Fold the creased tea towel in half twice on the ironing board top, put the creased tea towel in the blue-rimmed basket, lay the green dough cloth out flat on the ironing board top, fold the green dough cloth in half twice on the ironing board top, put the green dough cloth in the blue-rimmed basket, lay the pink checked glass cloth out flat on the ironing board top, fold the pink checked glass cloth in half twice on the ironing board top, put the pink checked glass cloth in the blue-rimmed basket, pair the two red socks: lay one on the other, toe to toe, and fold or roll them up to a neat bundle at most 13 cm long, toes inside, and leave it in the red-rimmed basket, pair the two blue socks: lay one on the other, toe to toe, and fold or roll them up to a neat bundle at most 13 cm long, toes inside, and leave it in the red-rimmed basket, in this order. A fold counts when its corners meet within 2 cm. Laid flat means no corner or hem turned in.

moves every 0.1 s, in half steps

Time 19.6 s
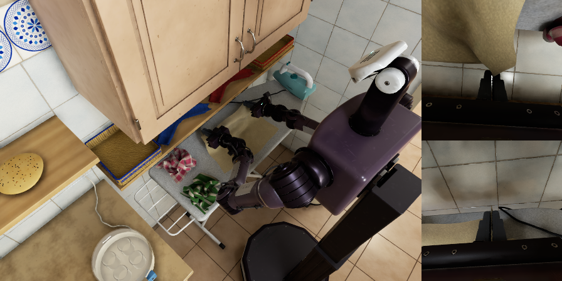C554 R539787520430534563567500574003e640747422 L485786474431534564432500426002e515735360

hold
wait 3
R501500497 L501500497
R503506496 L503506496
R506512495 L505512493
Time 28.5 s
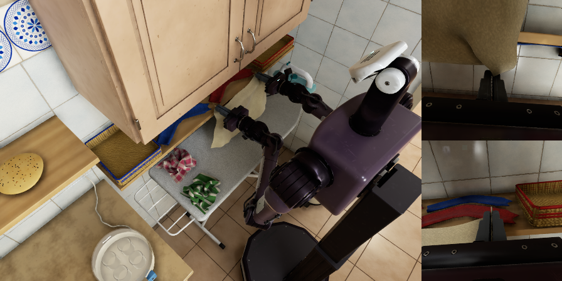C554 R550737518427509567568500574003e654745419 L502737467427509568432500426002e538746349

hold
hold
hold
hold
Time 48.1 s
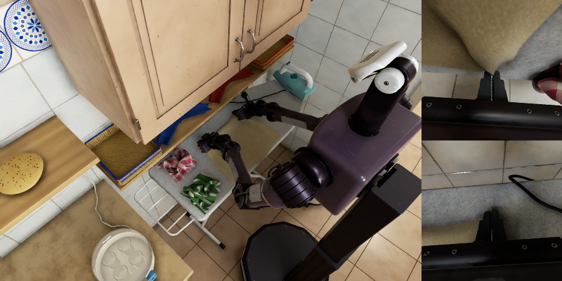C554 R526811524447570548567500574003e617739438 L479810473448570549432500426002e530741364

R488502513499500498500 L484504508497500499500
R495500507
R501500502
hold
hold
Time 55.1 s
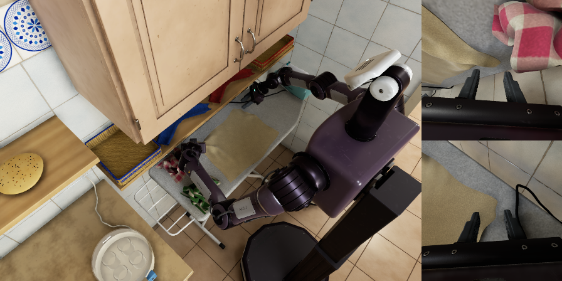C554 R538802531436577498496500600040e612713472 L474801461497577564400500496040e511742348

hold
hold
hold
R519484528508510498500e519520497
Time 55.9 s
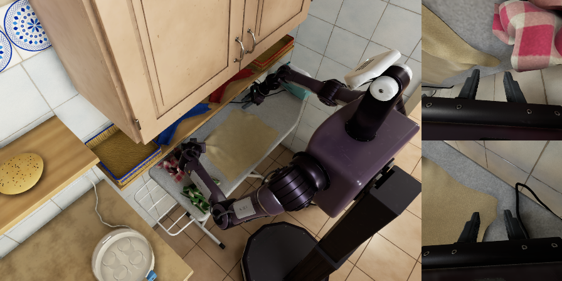C554 R538802529436577501502500600040e623722470 L474801461497577564400500496040e511742348

R496488484499512503500
R498486483500518500500
R501488484500516500500
hold
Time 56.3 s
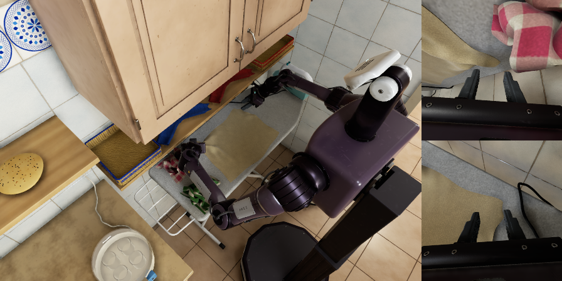C554 R537799526436577508513500599040e632729466 L474801461497577564400500496040e511742348

R501496497
hold
hold
hold
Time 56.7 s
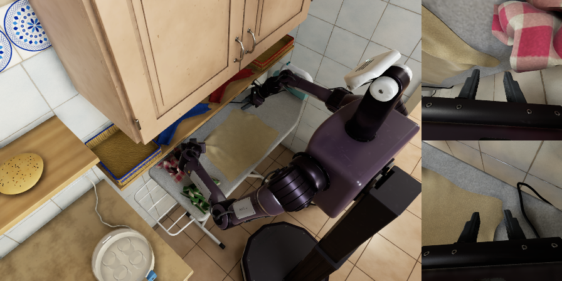C554 R537799526436577508513500599040e632729466 L474801461497577564400500496040e511742348

Re495502503 L503496496e498504505
R503496496e497510504 Le496510505
Re500516504 L501498497e496516505
R501496497e500520504 Le495522507
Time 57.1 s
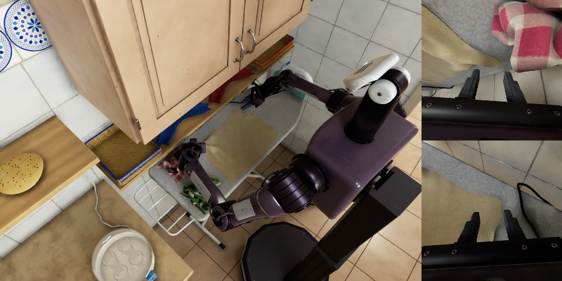C554 R537799526436576508513500599040e633732466 L474801461497577564400500496040e511744347

Re501524506 Le494526505
Re501526506 Le494528505
Re501530506 Le494532505
Re502532508 Le493534508
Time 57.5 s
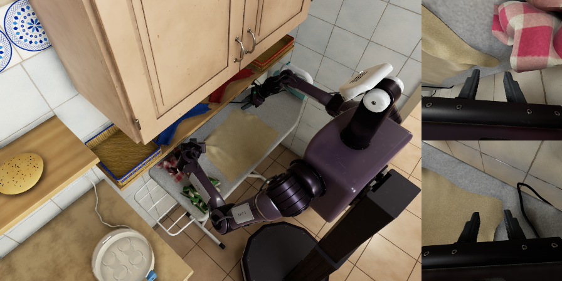C554 R537799526436577509513500599040e635739467 L474801461497577564400500496040e510751347

Re500532509 L501496497e491534509
Re497530508 Le491532509
Re497528508 Le492532511
Re497528508 Le492530511
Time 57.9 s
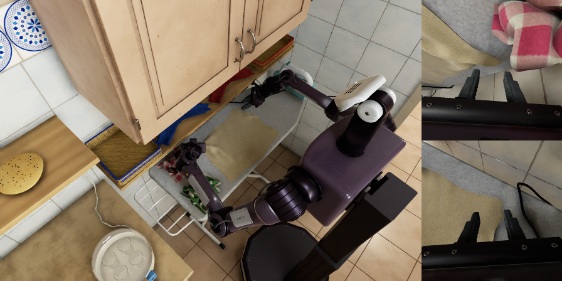C554 R537799526436577508513500599040e636746468 L474801461497577564400500496040e509759347

R501498497e495524507 Le492528511
Re495520507 L501500497e493522513
Re494516505 L502500499e495518512
Re494512505 Le496512509
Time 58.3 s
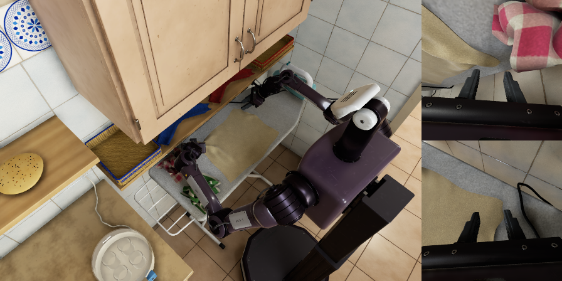C554 R537799526436577508513500599040e637752469 L474801461497577564400500496040e507765349

R502500499
hold
hold
hold
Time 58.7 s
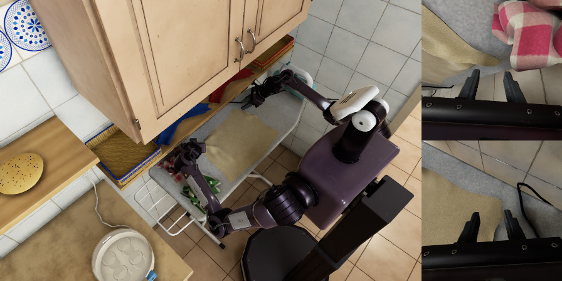C554 R537799526436577508513500599040e637752469 L474801461497577564400500496040e507766349

R493506495501492502500 L505504509502502499500
R483512493501484502500 L508508521502506499500
R479516495499480503500 L509512527503508501500
R481520494499476503500 L508514525504508500500
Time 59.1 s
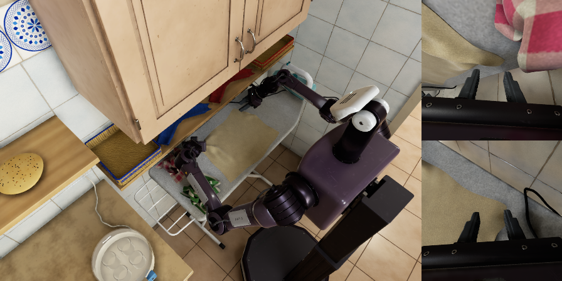C554 R534802525434575500500501600040e632750471 L475803466500576565400500501040e507765352

R485520492502476504500 L506516517504508500500
R489520492502478504500 L505516511503506501500
R496520493 L504518507503504501500
R498522496500496500500 L502522504
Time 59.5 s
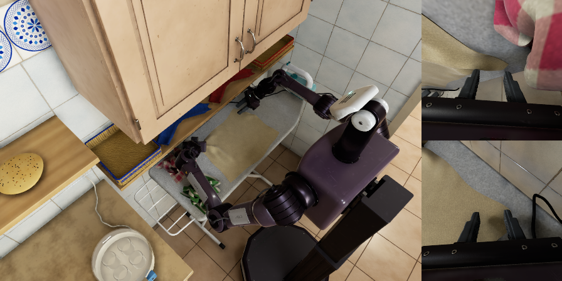C554 R531808524434574492488500599040e625746473 L476808469503574567400500505040e507765354

R500524496 L503524501
R501520497 L503522501
R501512497 L502512499
L501504497
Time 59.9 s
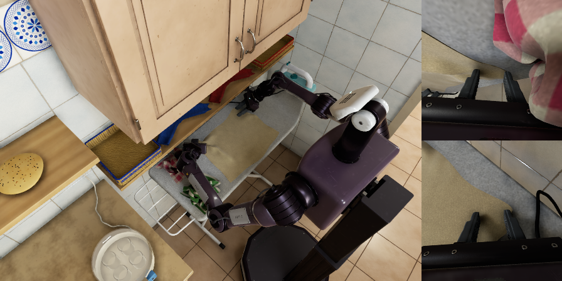C554 R531812525434574491487500599040e622745473 L476812469503574567400500505040e508766354

R502498495
hold
hold
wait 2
R504498494
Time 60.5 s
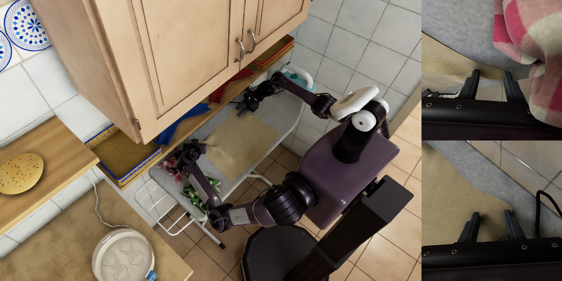C554 R531812525434574492487500599040e622745473 L476812469503574567400500505040e508766354

hold
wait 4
R502502495 L501500497
R502504495 L501502497
R502504495 L501504497
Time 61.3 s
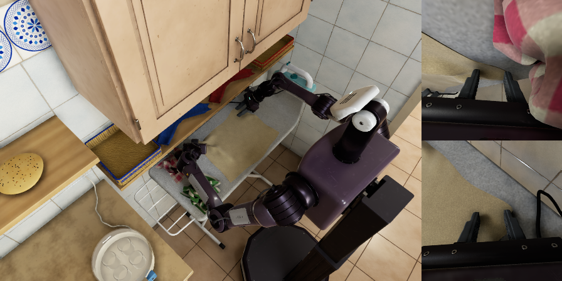C554 R531812524433574492487499599040e622745472 L476812469503574567400500505040e508766354

R502506495
hold
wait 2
R502506495499500498496 L501504497497500499496
hold
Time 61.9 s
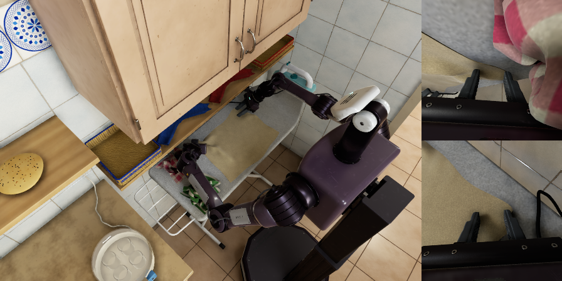C554 R531812524433574492487499599040e622745472 L476812469503574567400500505040e508766354

L501504497500500500500
hold
R502504495499500498497 L501504497498500501497
hold
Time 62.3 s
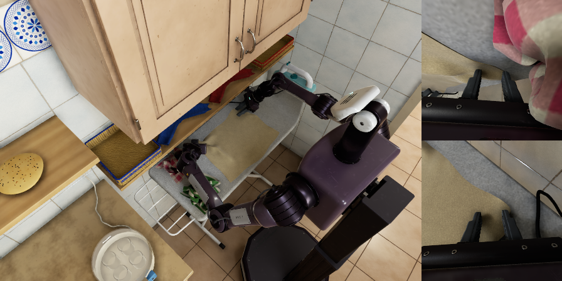C554 R531812525433574492487499599034e622745473 L476812469503574567400500505034e508766354

R503506492499500498497 L501506497500500500497
L504504498
R503506489498498501497 L505504497497500499497
R503506487 L507504496
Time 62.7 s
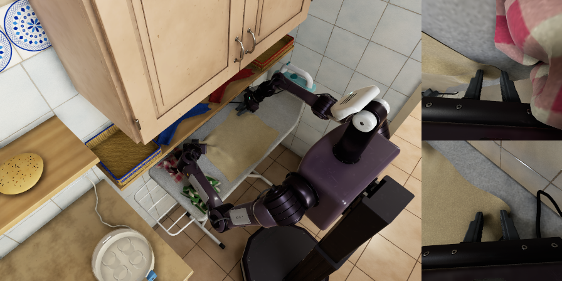C554 R531812524433574492487499599028e622745472 L476812469503574567400500505028e508766354

R504506487499500498496 L507502496500500500496
R504506487 L508502498
R504506487499500498495 L508502498500500500496
R504506487 L508504498
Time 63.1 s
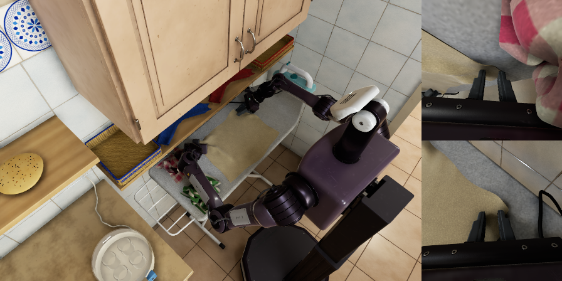C554 R531812523433574493487499599020e624747472 L477812469503574567400500505020e509766353

R504506487497500499496 L507504496500500500496
R503504487 L510504497
R503506487498498496496 L508504498497500499496
R503506487 L508506498
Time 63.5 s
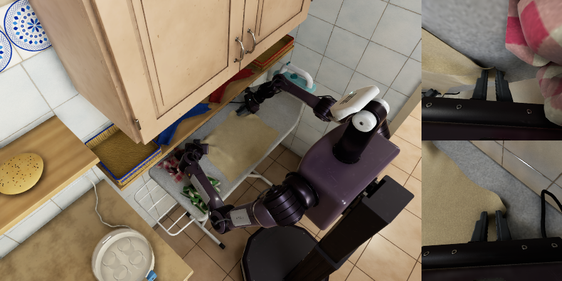C554 R531812522433574492487499599013e625748471 L478812469503574567400500504012e509767353

R503506487499500498497 L507506496500500500497
R503506487 L510506497
R505506488499500498495 L508506498499500498495
R505506488499498498495 L510506497
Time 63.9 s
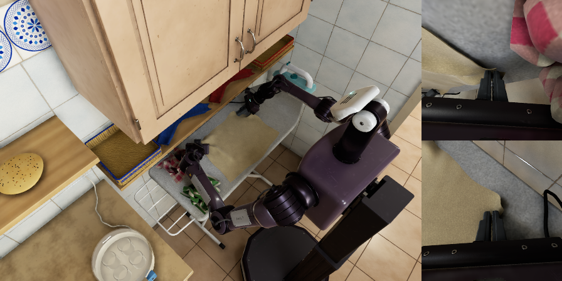C554 R531812521433574492488499599000e626749471 L479812469502574568400500504000e510767353

R503506489 L508506498
R503508489 L510506497
R503508489
hold
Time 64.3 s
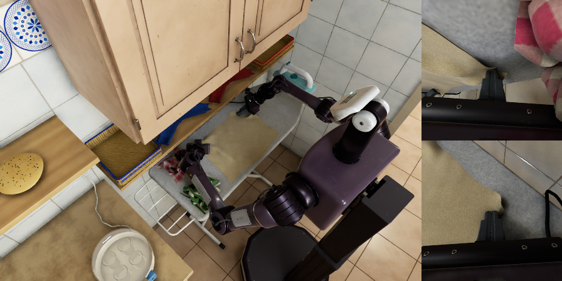C554 R531812521433574492487499599000e626749471 L480812469502574568400500504000e510767352

hold
hold
R504506495 L503506496
R505506502 L499506494
R507506510 L494504492
